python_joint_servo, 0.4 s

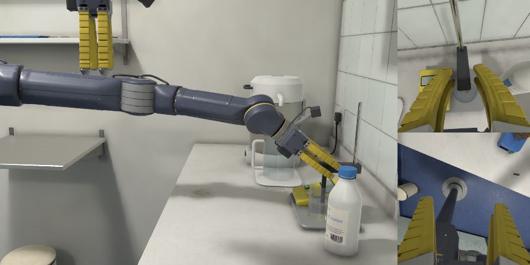R joints 123 33 -86 113 -98 123 -142, 429 -124 421, 0 0 -100, 5 -100 0, 110. L joints 84 5 -91 33 -127 40 -159, 986 76 155, 79 -15 -59, -19 -98 0, 43. Camera 540 -857 468, 10 97 -22, 100 -10 0
right.servo_j([2.151, 0.583, -1.501, 1.972, -1.706, 2.138, -2.481])
right.gripper.move(0.110)
left.servo_j([1.473, 0.086, -1.594, 0.576, -2.221, 0.696, -2.767])
left.gripper.move(0.043)

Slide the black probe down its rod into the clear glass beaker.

left.servo_j([1.495, 0.147, -1.627, 0.717, -2.297, 0.739, -2.655])
left.gripper.move(0.093)
